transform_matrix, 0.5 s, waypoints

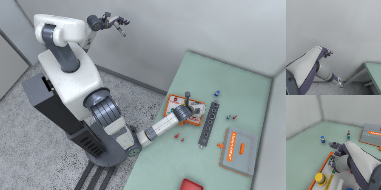R 575 -332 63, 45 46 -77, 72 -70 0, 1, tips 15 35 124, 16 57 125, 7 45 63, -10 43 56, -22 42 51. L 483 306 233, 53 -52 -67, -70 -71 0, 96, tips 15 12 123, 21 -106 124, 4 -106 125, -13 -107 122, -28 -104 102. Base. Camera 32 -570 1171, 25 39 -89, 82 -57 -2
right matrix: 0.532 0.716 0.452 0.575 0.551 -0.698 0.459 -0.332 0.644 0.005 -0.765 0.063; gripper: 0.001; thumb: 0.015 0.035 0.124; index: 0.016 0.057 0.125; middle: 0.007 0.045 0.063; ring: -0.010 0.043 0.056; little: -0.022 0.042 0.051
left matrix: 0.475 -0.703 0.529 0.483 -0.470 -0.711 -0.524 0.306 0.744 0.000 -0.668 0.233; gripper: 0.096; thumb: 0.015 0.012 0.123; index: 0.021 -0.106 0.124; middle: 0.004 -0.106 0.125; ring: -0.013 -0.107 0.122; little: -0.028 -0.104 0.102
base: 0.000 0.000 0.000

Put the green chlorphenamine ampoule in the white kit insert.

right matrix: 0.532 0.716 0.451 0.575 0.551 -0.698 0.458 -0.332 0.643 0.005 -0.766 0.063; gripper: 0.007; thumb: 0.015 0.030 0.124; index: 0.016 0.062 0.125; ring: -0.010 0.044 0.055; little: -0.021 0.042 0.051
left middle: 0.004 -0.107 0.125; little: -0.028 -0.104 0.103
